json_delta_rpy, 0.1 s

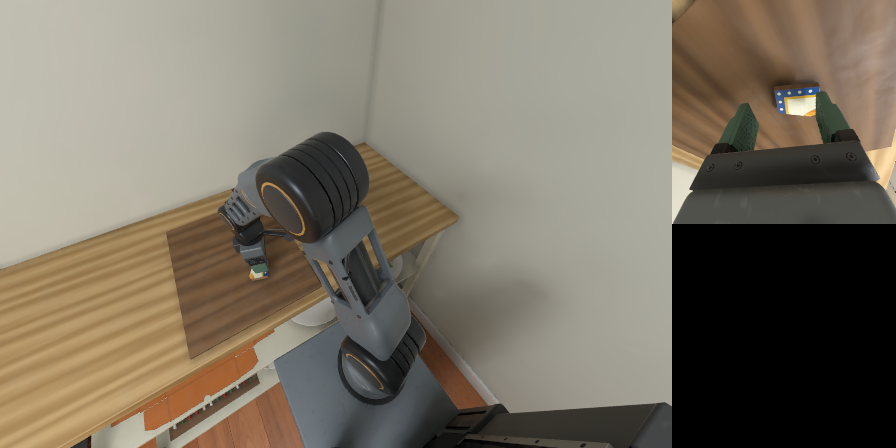R 439 128 58, 1 -1 -100, -96 28 -1, 72. Base. Camera 6 128 646, 56 -33 -76, -51 -86 0

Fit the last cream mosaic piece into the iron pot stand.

{"arm": {"position": {"x": -3.1, "y": 4.2, "z": -0.5}, "rotation": {"roll": 0.0, "pitch": 0.2, "yaw": -0.8}}}
